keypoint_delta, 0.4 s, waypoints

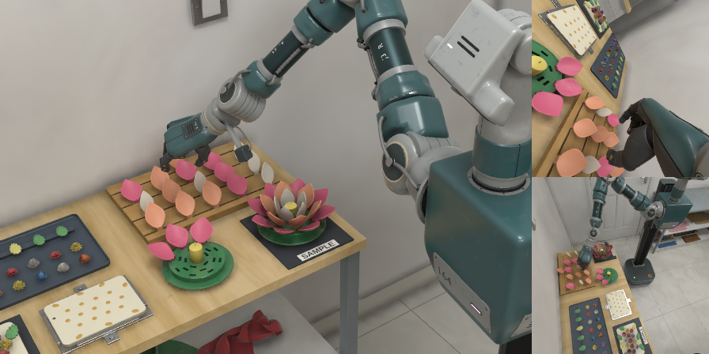R -215 901 1356, -19 87 45, -95 -5 -31, 34, tips 15 13 124, 15 80 125, 7 43 74, -10 40 66, -21 39 60. Base. Camera 1035, -3 57 82, 100 5 0

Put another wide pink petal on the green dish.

R610511583508523447511524419t499501500i500500500m500500500r500500500l500500500 B500500500
